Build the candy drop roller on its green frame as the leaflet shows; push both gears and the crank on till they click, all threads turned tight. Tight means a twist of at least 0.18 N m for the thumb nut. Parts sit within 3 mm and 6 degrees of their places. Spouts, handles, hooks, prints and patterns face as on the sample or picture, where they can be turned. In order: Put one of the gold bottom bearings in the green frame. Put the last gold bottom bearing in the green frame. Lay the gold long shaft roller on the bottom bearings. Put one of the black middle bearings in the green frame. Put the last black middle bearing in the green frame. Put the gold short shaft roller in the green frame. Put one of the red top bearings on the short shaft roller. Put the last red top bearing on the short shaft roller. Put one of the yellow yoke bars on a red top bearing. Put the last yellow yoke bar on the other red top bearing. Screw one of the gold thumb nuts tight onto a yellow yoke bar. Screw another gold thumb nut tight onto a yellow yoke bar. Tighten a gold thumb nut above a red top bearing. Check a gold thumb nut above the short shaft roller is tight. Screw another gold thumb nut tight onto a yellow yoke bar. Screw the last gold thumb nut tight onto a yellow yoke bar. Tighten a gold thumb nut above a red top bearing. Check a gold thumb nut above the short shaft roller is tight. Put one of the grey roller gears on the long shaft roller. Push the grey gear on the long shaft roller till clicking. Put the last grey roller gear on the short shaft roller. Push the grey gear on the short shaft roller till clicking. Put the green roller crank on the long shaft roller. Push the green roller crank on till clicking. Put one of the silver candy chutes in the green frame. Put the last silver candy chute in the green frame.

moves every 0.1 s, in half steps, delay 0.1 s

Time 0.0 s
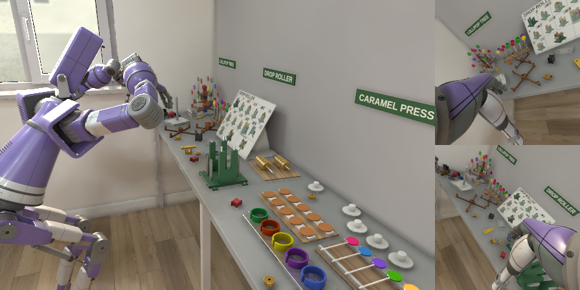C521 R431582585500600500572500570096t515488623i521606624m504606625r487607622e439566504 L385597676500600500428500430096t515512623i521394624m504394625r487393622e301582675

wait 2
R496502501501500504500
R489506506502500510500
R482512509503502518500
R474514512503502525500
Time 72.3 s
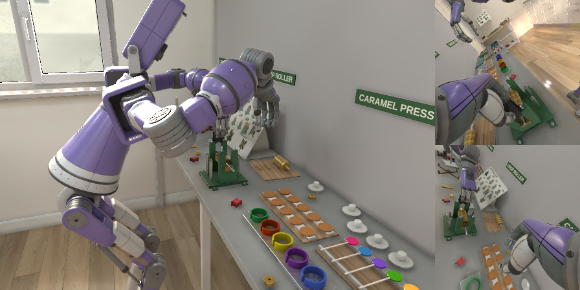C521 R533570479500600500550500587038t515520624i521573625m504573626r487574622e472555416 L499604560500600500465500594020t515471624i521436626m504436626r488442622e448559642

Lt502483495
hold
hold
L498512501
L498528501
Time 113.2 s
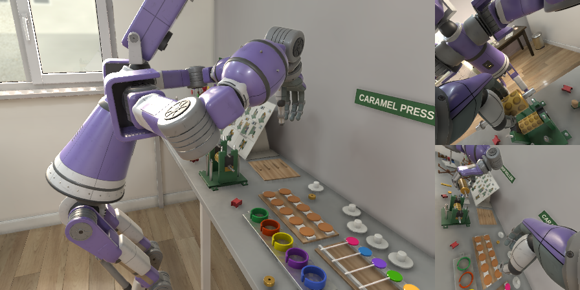C521 R545556453501600501548499588038t515520624i521573625m504573626r487574622e486544390 L506582549501600500594499535036t514479624i521428625m504428626r487427621e475549597

R501484502499500503500e501476504 L499476498e489460489
R503498501e503492503 L500490500e493482494
L500498500499500503500e499496496
R499506498 Lt503464487m500512496r501507498e502504499
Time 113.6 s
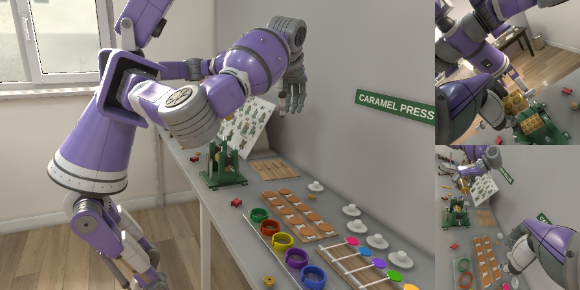C521 R545552454500600500548499588038t515520624i521573625m504573626r487574622e486540391 L506578549502600500594498535036t514479624i521428625m504428626r487427621e473542596

hold
hold
L497508497e497492503
L496528495e496490506
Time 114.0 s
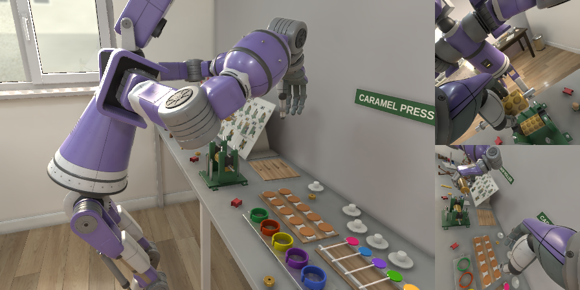C521 R545553454500600500548500588038t515520624i521573625m504573626r487574622e486540391 L506579549500600500594500535035t515479624i521428625m504428626r488428621e473543595

R500500500 L495552493e496492506
L493568492502502499500e499496503
L493576494e500502500
L494570496e500514500
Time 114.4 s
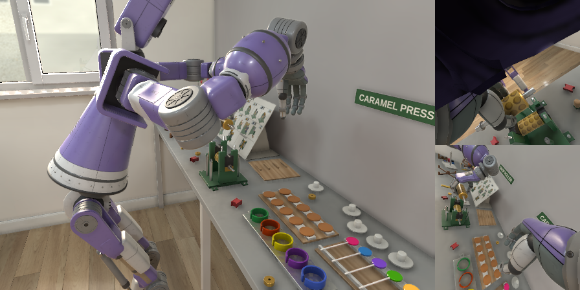C521 R545553454500600500548500588038t515520624i521573625m504573626r487574622e486540391 L505590548500600500594500535035t515479624i521428625m504428626r488428621e473543596

L497552499499500498500e500520500
L499532498e499516498
L500512500e498506501
hold
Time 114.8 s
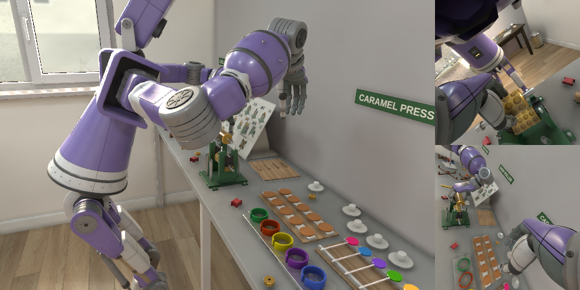C521 R546553454500600500548500588038t515520624i521573625m504573626r487574622e486540391 L505603547501600501594499534035t515479624i521428625m504428626r488428621e473546596

hold
hold
hold
hold
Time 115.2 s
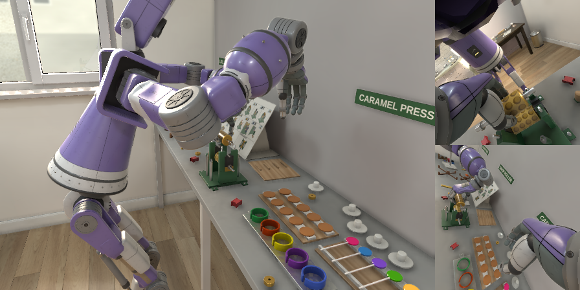C521 R545553454500600500548500588038t515520624i521573625m504573626r487574622e486540391 L505604547501600500594499534035t515479624i521428625m504428626r488428621e473547596

L499504498498502501500
L499516498496504500500
L499528498496504500500
L500530500
L497528499
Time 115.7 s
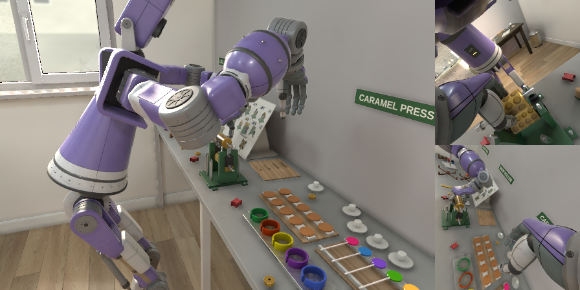C521 R545553454500600500548500588038t515520624i521573625m504573626r487574622e486540391 L505608547501600498595500533035t515479624i521428625m504428626r488428621e473549596

L498522501e501510497
L500510500e501502497
Le502498499
L499492498
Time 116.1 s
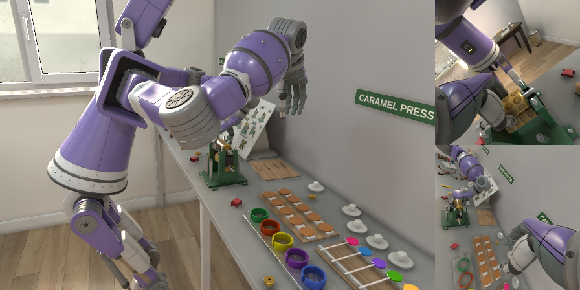C521 R545553454500600500548500588038t515520624i521573625m504573626r487574622e486540391 L505614547501600498595500533035t515479624i521428625m504428626r488428621e473552595

hold
hold
L500496500
L500502500
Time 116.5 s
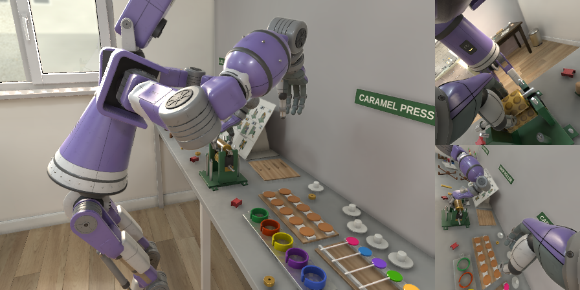C521 R545552454500600500548500588038t515520624i521573625m504573626r487574622e486540391 L505614547501600498595500532035t515479624i521428625m504428626r488428621e473552595

L500504500
L500504500t501464487m501512496r500505499
L498502501
L497504499
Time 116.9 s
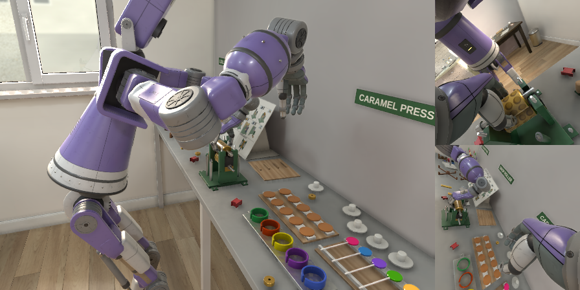C521 R545553454500600500548500588038t515520624i521573625m504573626r487574622e486540391 L505615547501600498595500532035t515479624i521428625m504428626r488428621e473553595

L499504498
L500502500
L500498500
hold
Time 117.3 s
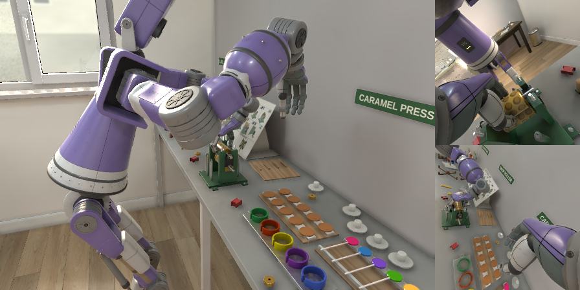C521 R545553454500600500548500588038t515520624i521573625m504573626r487574622e486540391 L505618547501600498595500532035t515479624i521428625m504428626r488428621e473554594

hold
L500500500t500481496i500510498m500506498r500503499
Lt501500500i500500501m500501500r500501500
Lt500501500i500499500m500499500r500499500
Lt500501500i500499500m500498500r500498500
L500500500t500501500i500498500m500498500r500497500
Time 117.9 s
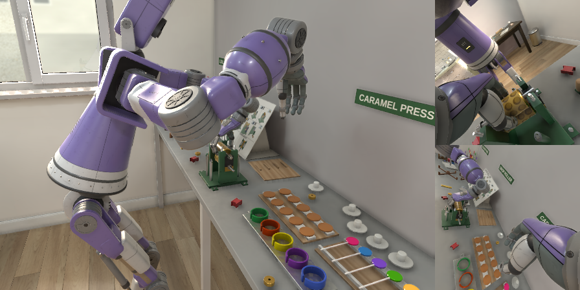C521 R545553454500600500548500588038t515520624i521573625m504573626r487574622e486540391 L505618547501600498595500532040t515482624i521427626m504427626r487427621e473555594

Lt500502500i500497500m500497500r500497500
Lt500508500i500492500m500493500r500492500
Li500491500m500492500r500492500
Lt500505500i500495500r500495500
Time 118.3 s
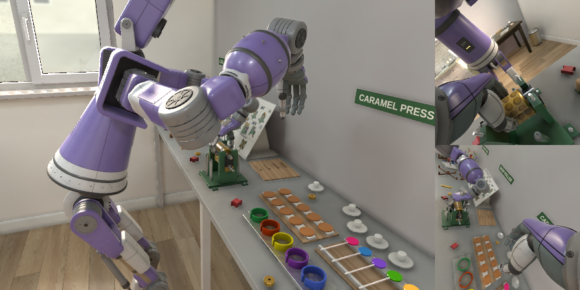C521 R545553454500600500548500588038t515520624i521573625m504573626r487574622e486540391 L505618547501600498595500532050t515486625i521421626m504421626r487420621e473555594

Lt500501500
hold
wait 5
L500488500
L500466500e500478504
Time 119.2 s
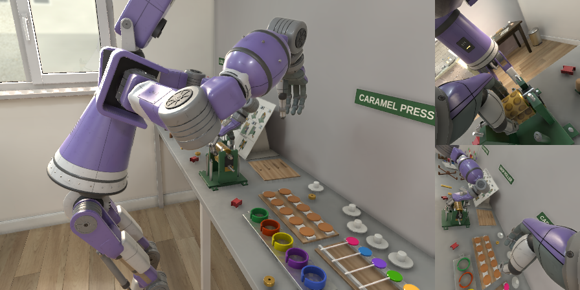C521 R545553454500600500548500588038t515520624i521573625m504573626r487574622e486540391 L505618547501600498595500532056t515489624i521417626m504417626r487417621e473555594

L500440500e501464508
L500418500e499456509
L500416500e499458509
L500430500e500464504
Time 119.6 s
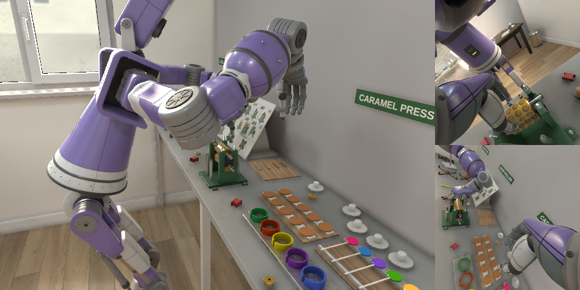C521 R545552454500600500548500588038t515520624i521573625m504573626r487574622e486540391 L505604547501600498595500532056t515489624i521417626m504417626r487417621e473549596

L500460500
hold
L500496500498500501500
hold
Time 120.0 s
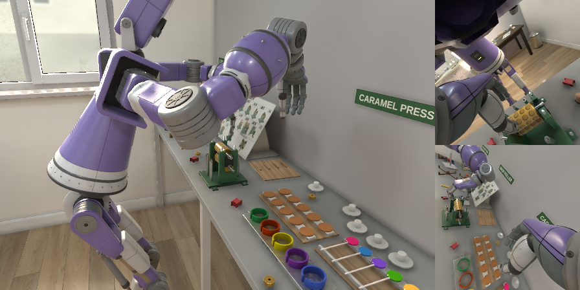C521 R545553454500600500548500588038t515520624i521573625m504573626r487574622e486540391 L505597547501600498595500532056t515489624i521417626m504417626r487417621e473544596

hold
Li500499500
Lt500505501i501493501m500496500r500506499
Lt500514501i502487501m501489501r501526488
Lt500519499i502482499m502482500r502538469
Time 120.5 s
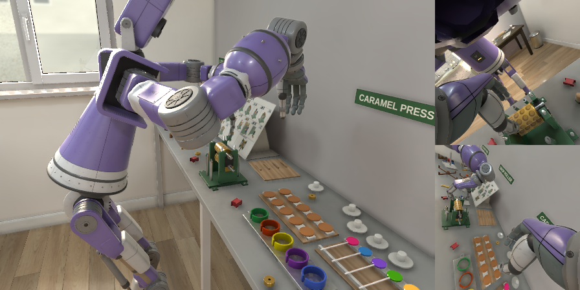C521 R545552454500600500548500588038t515520624i521573625m504573626r487574622e486540391 L505597547501600497595500532063t515492625i521413626m504415626r487422620e472544597

Lt500517498i502484498m502481499r502533455
Lr502515460
hold
hold
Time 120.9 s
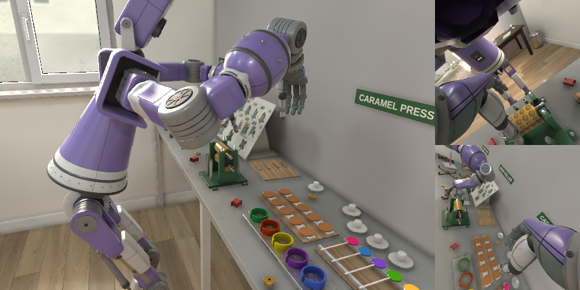C521 R545552454500600500548500588038t515520624i521573625m504573626r487574622e486540391 L505597547501600497595500532096t515511623i524395624m506394625r490460571e472544597

Lr500500497
hold
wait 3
L495500508500490500500t500493501i500506501m500503500
L485502518500476500500t500488501i500512501m500508500
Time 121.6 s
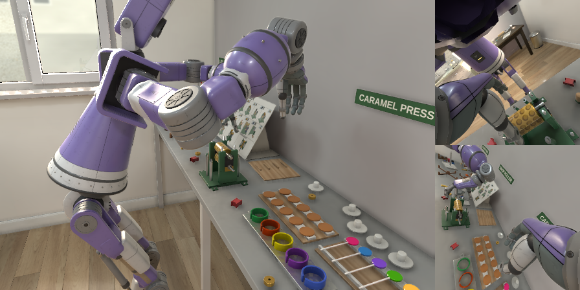C521 R545552454500600500548500588038t515520624i521573625m504573626r487574622e486540391 L505597547501600497595500533096t515512623i524395624m506394625r490460566e472544597

L476502533500460500500t500485501i500514501m500512500
L470504541501448502500t500487500i500512500m500512500
L466502547501440502500t500488500i500512500m500512500e423498567
L464502548500438500500t500487500i500511500m500512500e414494566
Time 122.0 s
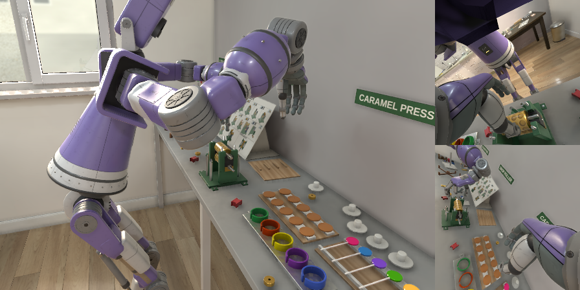C521 R545552454500600500548500588038t515520624i521573625m504573626r487574622e486540391 L500598554501600498580500559070t515494624i524412625m506408625r490460566e464545606

L463502550500436500500t500493500i500512500m500512500e406496563
L461504551501436502500t500495500i500505500m500512500e403500554
L463504550501436502500t500497500i500505500m500505500e400498546
L463508550500436500500t500497500m500505500e395498539
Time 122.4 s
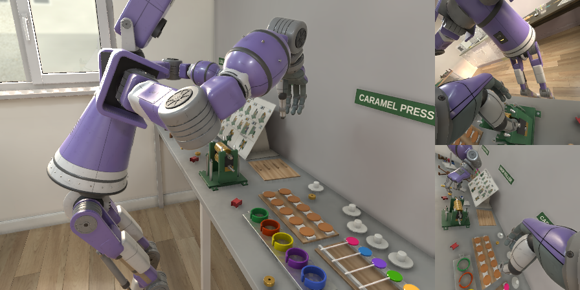C521 R545552454500600500548500588038t515520624i521573625m504573626r487574622e486540391 L492598564501600499546500589047t515485624i524423626m506423625r490460566e446544618

L463514548500438500500t500497500m500502500e395500533
L464516548500438500500t500497500i500502500m500503500e400498523
L465524549499438503500t501489498i500506499m500506498r500500498
L463532550498438501500t500499500i500499500m501500500r500499500
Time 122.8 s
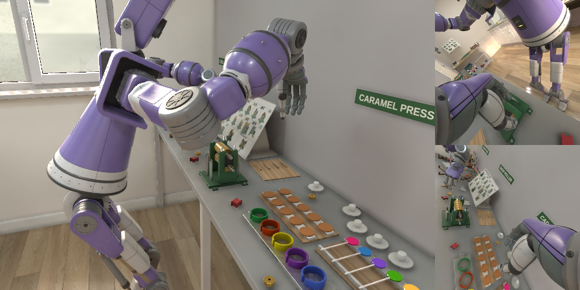C521 R545552454500600500548500588038t515520624i521573625m504573626r487574622e486541391 L485601574501600500503500600039t515481624i524427625m506426625r490460566e424544625

L463548550500438500500i500498500m500498500r500500501
L463562550500436500500m500497501r500500501
L464580548501438502500
L464594548501440502500
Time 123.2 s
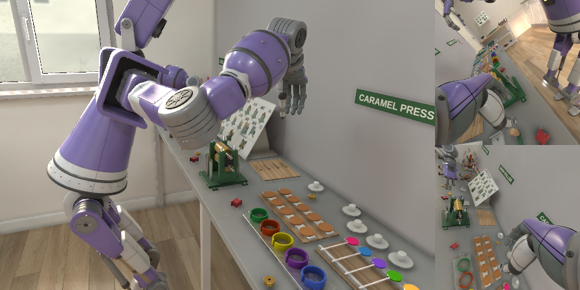C521 R545552454500600500548500588038t515520624i521573625m504573626r487574622e486540391 L478612585501600500459500591039t515480624i524426625m506426625r490460566e404545626

L470594541500448500500
L476590533499458498500
L486572520500474500500
L493550509
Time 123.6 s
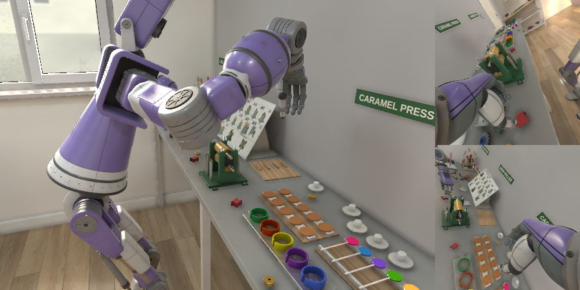C521 R545552454500600500548500588038t515520624i521573625m504573626r487574622e486540391 L472631592500600499430500572039t515480624i524426625m506426625r490460566e395546624

L501524502502498499500
hold
hold
hold
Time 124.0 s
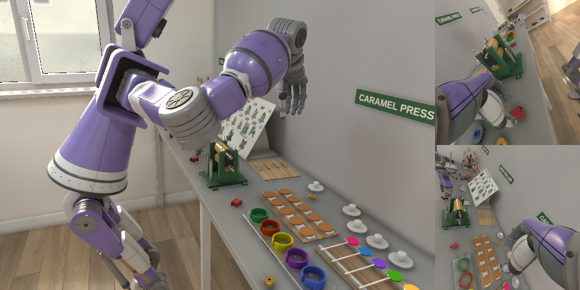C521 R545552454500600500548500588038t515520624i521573625m504573626r487574622e486540391 L472635593500600500429500570039t515480624i524426625m506426625r490460566e396548624

L500520500
L501540502499502498500
L500546500
L502538499
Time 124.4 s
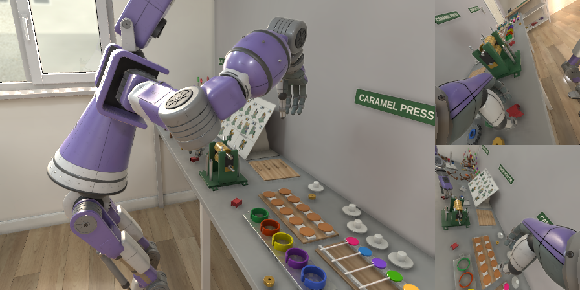C521 R545552454500600500548500588038t515520624i521573625m504573626r487574622e486540391 L472640593500600500429500571039t515480624i524426625m506426625r490460566e397549625

L500524500
hold
hold
hold
Lt500494500i500505500m500505500
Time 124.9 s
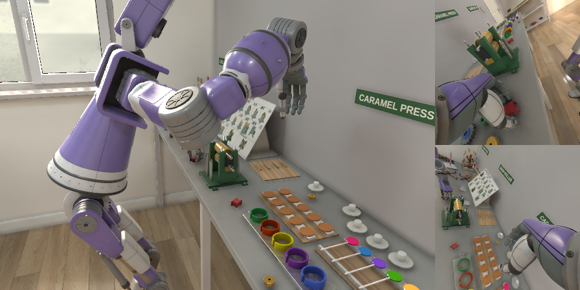C521 R545552454500600500548500588038t515520624i521573625m504573626r487574622e486540391 L472644593501600500429501571039t515480624i524426625m506426625r490460566e400551625

hold
Lt500494500i500505500m500505500
Lt500495500i500505500m500505500
Lt500496500i500505500m500505500
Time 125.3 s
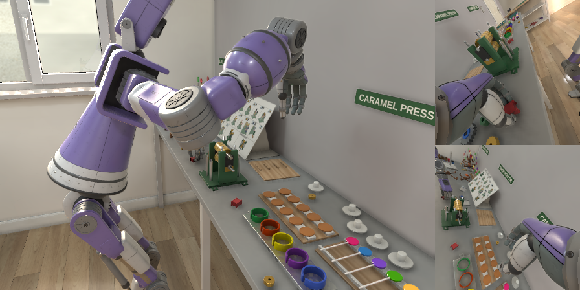C521 R545552454500600500548500588038t515520624i521573625m504573626r487574622e486540391 L472644593501600500429501571028t515474624i524432625m506431625r490460566e400551625

Lt500496500i500505500m500505500
Lt500501500i500501500m500505500
Lt500495499i500502499m500502499
Lt501489497i499504499m500503498r500500497
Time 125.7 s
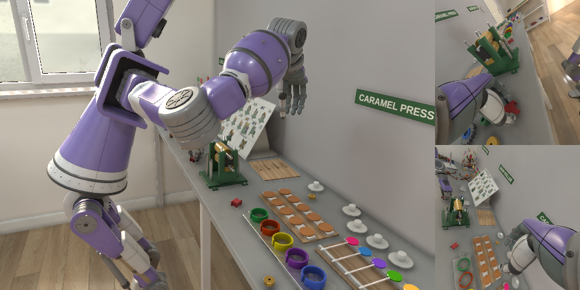C521 R545552454500600500548500588038t515520624i521573625m504573626r487574622e486540391 L472644593501600500429501571023t515473625i524435626m506436626r490460566e400551625

Lt501484495i499506498m500505497
Lr500500497
Lt501486496i499508498m500507497r500500497
hold
